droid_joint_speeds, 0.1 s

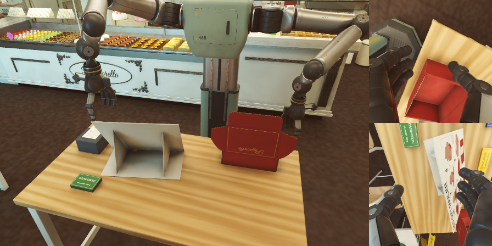R joints 120 38 -128 80 -75 25 -52, 610 -340 1141, 0 -1 -100, -100 0 0, 91, tips 0 -55 145, 23 54 147, 0 54 147, -23 54 147. L joints 89 94 -124 134 -63 -23 -36, 256 396 922, 1 0 -100, 94 33 0, 59, tips 0 40 145, 23 -38 146, 0 -38 147, -23 -37 147. Torso joints 856. Base. Camera 1352 223 1642, -80 -25 -55, -28 96 -3

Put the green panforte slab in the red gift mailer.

[0.01, 0.02, 0.00, 0.03, 0.00, -0.01, 0.01, 0.27, 0.000, 0.000, 0.000, 0.000, 0.000, 0.000, 0.000, 0.000, 0.000, 0.000, 0.000, 0.000, 0.00, 0.01, 0.00, 0.02, 0.00, -0.01, 0.00, 0.53, 0.000, 0.000, 0.000, 0.000, 0.000, 0.000, 0.000, 0.000, 0.000, 0.000, 0.000, 0.000, 0.000, 0.141, -0.199, 0.00]
